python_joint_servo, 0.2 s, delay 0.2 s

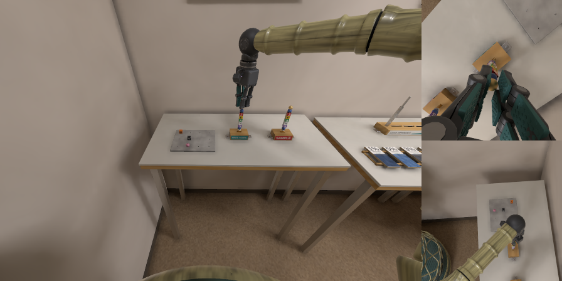R joints 129 29 57 88 -55 -82 -77, 800 -124 188, 0 0 -100, 84 54 0, 13. Torso joints 537. Camera 136 2 497, 78 2 -62, 3 -100 0
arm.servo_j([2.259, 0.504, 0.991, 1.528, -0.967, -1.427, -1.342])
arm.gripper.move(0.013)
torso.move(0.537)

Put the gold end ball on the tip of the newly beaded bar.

arm.servo_j([2.257, 0.505, 0.986, 1.529, -0.967, -1.420, -1.344])
arm.gripper.move(0.009)
